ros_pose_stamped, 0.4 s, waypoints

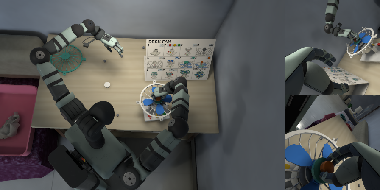R 480 2 183, -2 -1 -100, -74 67 1, 21, tips 13 20 104, 20 54 105, 4 54 105, -9 37 47. L 462 334 313, 15 -36 -92, -33 86 -39, 53, tips 12 -6 104, 20 -72 105, 5 -72 105, -8 -34 55. Base. Camera -7 -260 1580, 29 23 -93, 71 -70 5
right_pose: {position: {x: 0.4802, y: 0.0024, z: 0.1831}, orientation: {x: 0.404, y: -0.915, z: -0.001, w: 0.010}}
right_gripper: {position: 0.0212}
right_thumb: {thumb_x: 0.0126, thumb_y: 0.0203, thumb_z: 0.1044}
right_index: {index_x: 0.0198, index_y: 0.0538, index_z: 0.1052}
right_middle: {middle_x: 0.0043, middle_y: 0.0544, middle_z: 0.1047}
right_ring: {ring_x: -0.0086, ring_y: 0.0365, ring_z: 0.0466}
left_pose: {position: {x: 0.4621, y: 0.3342, z: 0.3128}, orientation: {x: -0.181, y: 0.963, z: -0.194, w: 0.044}}
left_gripper: {position: 0.0532}
left_thumb: {thumb_x: 0.0124, thumb_y: -0.0064, thumb_z: 0.1042}
left_index: {index_x: 0.0200, index_y: -0.0722, index_z: 0.1052}
left_middle: {middle_x: 0.0048, middle_y: -0.0722, middle_z: 0.1053}
left_ring: {ring_x: -0.0082, ring_y: -0.0335, ring_z: 0.0554}
base: {forward: 0.0000, left: 0.0000, turn_left: 0.000}

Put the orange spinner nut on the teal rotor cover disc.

right_pose: {position: {x: 0.4800, y: 0.0042, z: 0.1824}, orientation: {x: -0.038, y: -0.999, z: -0.002, w: 0.008}}
right_gripper: {position: 0.0063}
right_thumb: {thumb_x: 0.0148, thumb_y: 0.0421, thumb_z: 0.0975}
right_index: {index_x: 0.0182, index_y: 0.0441, index_z: 0.1023}
right_middle: {middle_x: 0.0043, middle_y: 0.0448, middle_z: 0.1009}
right_ring: {ring_x: -0.0085, ring_y: 0.0359, ring_z: 0.0470}
left_pose: {position: {x: 0.4619, y: 0.3346, z: 0.3127}, orientation: {x: -0.181, y: 0.963, z: -0.194, w: 0.044}}
left_gripper: {position: 0.0529}
left_thumb: {thumb_x: 0.0123, thumb_y: -0.0066, thumb_z: 0.1043}
left_index: {index_x: 0.0201, index_y: -0.0726, index_z: 0.1052}
left_middle: {middle_x: 0.0049, middle_y: -0.0720, middle_z: 0.1053}
left_ring: {ring_x: -0.0082, ring_y: -0.0338, ring_z: 0.0559}
base: {forward: 0.0000, left: 0.0001, turn_left: 0.000}
